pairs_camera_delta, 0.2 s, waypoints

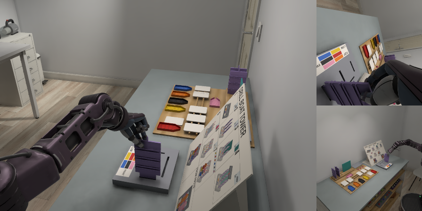R -46 104 769, 50 79 34, 17 -48 86, 1, tips 13 31 104, 20 45 105, 5 44 105, -9 36 47, -18 35 43. Base. Camera 1419, 1 -88 -47

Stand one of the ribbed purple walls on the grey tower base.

position x=+0 y=+6 z=+3 grip=-1 thumb thumb_x=+0 thumb_y=+10 thumb_z=-4 index index_x=-1 index_y=-5 index_z=-2 middle middle_x=+0 middle_y=-5 middle_z=-3 ring ring_x=+0 ring_y=+0 ring_z=+0 little little_x=+0 little_y=+0 little_z=+0 | base forward=+0 left=+0 turn_left=+0.0
